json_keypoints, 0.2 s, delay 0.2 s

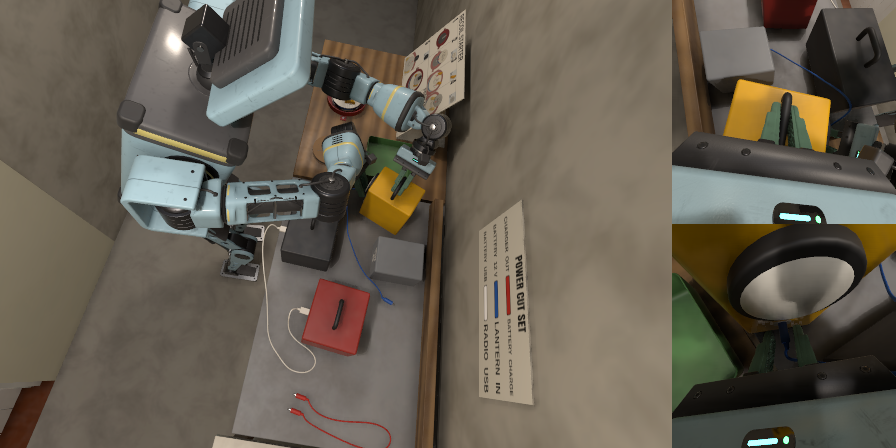R 511 4 852, 45 -47 -76, -47 -85 25, 26. L 591 -55 992, -30 -56 -77, -88 48 -1, 12. Base. Camera 338 -572 1912, 8 38 -92, 99 7 11
{"right": {"points": [457.1, 61.1, 942.6, 521.5, 23.8, 845.7, 500.1, -15.2, 857.4]}, "left": {"points": [626.9, 12.6, 1084.2, 576.8, -47.3, 991.7, 604.7, -62.5, 991.9]}, "base": [0.0, 0.0, 0.000]}

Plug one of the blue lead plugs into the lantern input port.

{"right": {"points": [430.8, 77.2, 990.4, 495.5, 41.3, 893.1, 474.5, 2.0, 904.5]}, "left": {"points": [626.9, 14.5, 1082.2, 581.4, -47.9, 989.8, 599.1, -57.6, 989.9]}, "base": [0.1, 0.1, 0.000]}
